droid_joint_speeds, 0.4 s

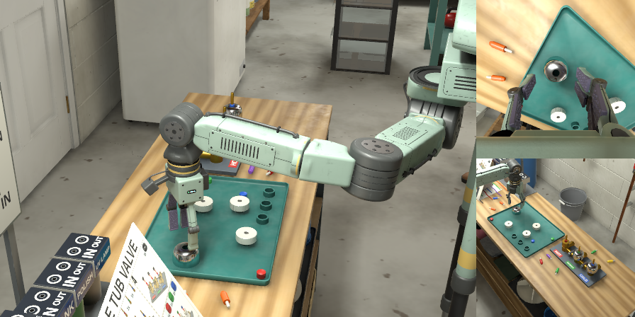R joints -82 96 85 83 -96 -96 135, 671 369 76, 0 0 -100, 68 -74 0, 71. Torso joints 560. Camera 205 1430 869, 28 -84 -47, -95 -32 1

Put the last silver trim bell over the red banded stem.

[-0.01, -0.06, 0.11, 0.04, 0.04, 0.11, -0.01, 0.41, -0.009]
